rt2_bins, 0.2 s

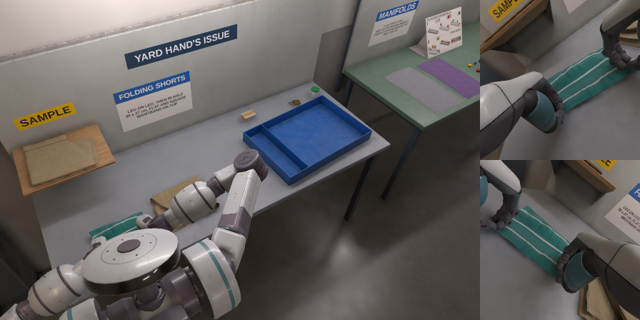R 578 -116 840, 10 1 -100, 99 13 10, 1, tips 24 54 147, 30 71 150, 6 79 152. L 570 82 839, 10 1 -100, -100 2 -9, 1, tips 23 -53 147, 30 -70 150, 6 -80 152. Base. Camera -400 28 2328, 57 -38 -73, -53 -85 2

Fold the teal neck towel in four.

0 130 128 126 127 126 128 219 126 110 134 128 139 132 128 133 130 129 128 127 128 128 128 222 126 145 134 128 117 133 128 124 131 128 128 128
